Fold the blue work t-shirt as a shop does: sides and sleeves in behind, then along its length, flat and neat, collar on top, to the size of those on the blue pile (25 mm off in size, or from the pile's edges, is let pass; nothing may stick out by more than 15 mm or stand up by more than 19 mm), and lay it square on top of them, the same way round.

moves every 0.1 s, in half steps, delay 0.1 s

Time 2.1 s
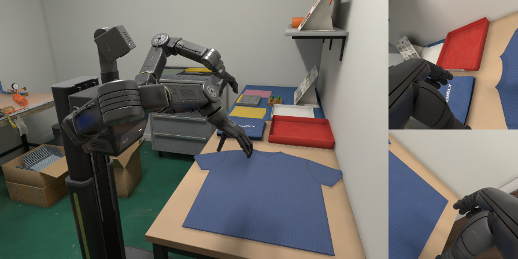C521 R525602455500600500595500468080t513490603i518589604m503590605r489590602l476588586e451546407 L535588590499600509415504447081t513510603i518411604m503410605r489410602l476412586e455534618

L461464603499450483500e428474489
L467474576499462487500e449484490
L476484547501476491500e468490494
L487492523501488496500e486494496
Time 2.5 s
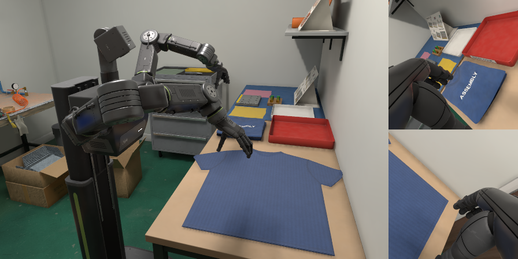C521 R525602455500600500595500468080t513490603i518589604m503590605r489590602l476588586e451547407 L529582607507599508434511426081t513510603i518411604m503410605r489410602l476412586e442530616

hold
hold
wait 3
L494496498
L492496497
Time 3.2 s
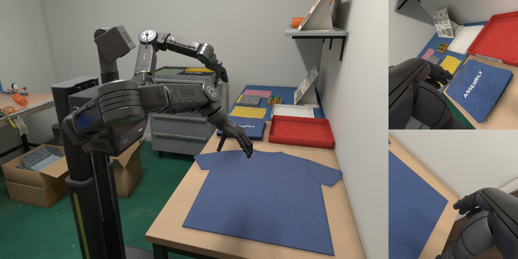C521 R525602455500600500595500468080t513490603i518589604m503590605r489590602l476588586e451547407 L529582609508599509437512424081t513510603i518411604m503410605r489410602l476412586e440529616

hold
hold
L497498498
hold
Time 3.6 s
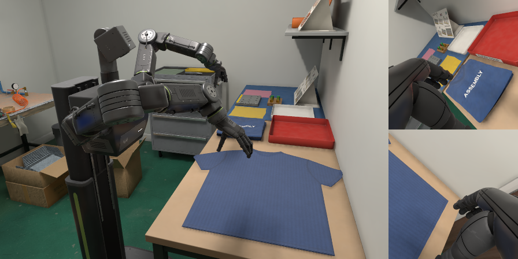C521 R525602455500600500595500468080t513490603i518589604m503590605r489590602l476588586e451547407 L528582609507599509437512424081t513510603i518411604m503410605r489410602l476412586e439529616

hold
B499501500
B493505500
B483512500
B472521500
B462528501
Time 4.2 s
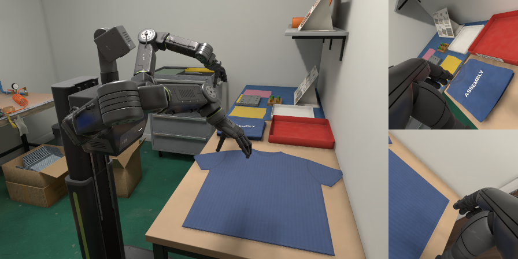C521 R524603457499600501595501468080t513490603i518589604m503590605r489590602l476588586e449546410 L527581610507599509437512424081t513510603i518411604m503410605r489410602l476412586e437529619

B454533501
B449537501
B448538501
B450537501
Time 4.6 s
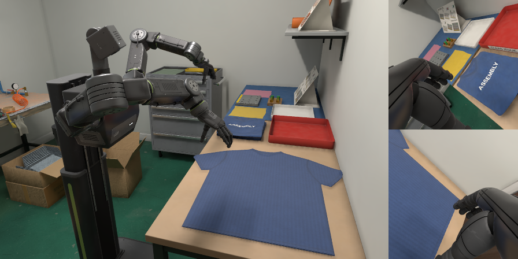C521 R510602477500600500595500469080t513490603i518589604m503590605r489590602l476588586e436546429 L512581630508599509437512423081t513510603i518411604m503410605r489410602l476412586e424529637

B455533501
B461528500
B470521500
B481514500
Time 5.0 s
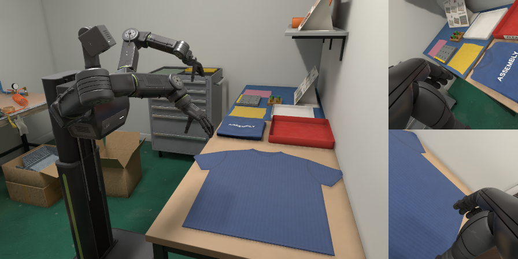C521 R496602497500600500595500469080t513490603i518589604m503590605r489590602l476588586e422547448 L498582650508599509437512423081t513510603i518411604m503410605r489410602l476412586e410529656

hold
hold
hold
hold
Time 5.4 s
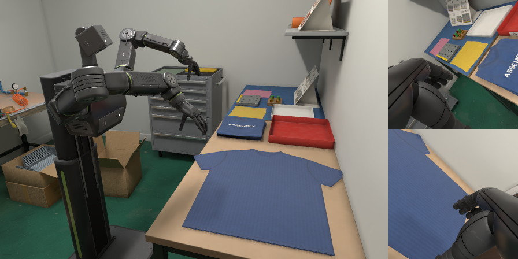C521 R492602502500600500595500469080t513490603i518589604m503590605r489590602l476588586e419547453 L495581655508599509437512423081t513510603i518411604m503410605r489410602l476412586e407529661

hold
R491494506
hold
hold
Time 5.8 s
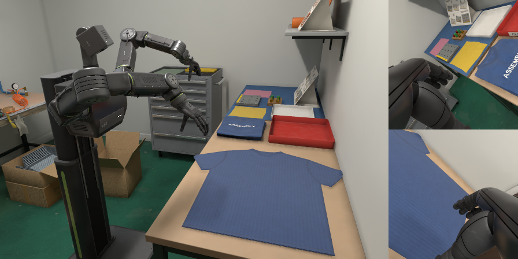C521 R493602502500600500595500469080t513490603i518589604m503590605r489590602l476588586e419546453 L495581655508599509437512423081t513510603i518411604m503410605r489410602l476412586e406529661

hold
hold
hold
hold
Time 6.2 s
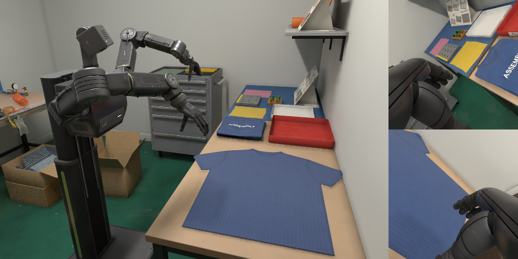C521 R493602501500600500595500469080t513490603i518589604m503590605r489590602l476588586e419547453 L495582654507599509437512423081t513510603i518411604m503410605r489410602l476412586e407529661

R496494499 L496494499
R498482499e502484501 L498480499e503482499
R499464497e502466501 L498462499e503464499
R498444499e500448500 L497444498e503448499
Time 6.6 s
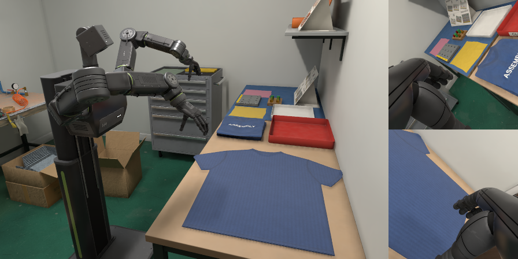C521 R493602501500600500595500469080t513490603i518589604m503590605r489590602l476588586e419546453 L495581655507599509437512423081t513510603i518411604m503410605r489410602l476412586e407528661

R496432499e499440502 L497432498e501442498
R496432499e499442502 L497432498e501442498
R497440498e500444500 L497438498e503444499
R497444498e502446501 L497444498e503444499
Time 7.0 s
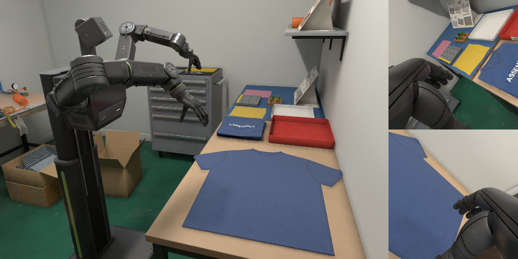C521 R493592501500600500595500469080t513490603i518589604m503590605r489590602l476588586e419537453 L495571655507599509437512423081t513510603i518411604m503410605r489410602l476412586e406520661

R498450499e503448499 L498450499e504446501
R498460499e504454501 L498460499e506450502
hold
hold
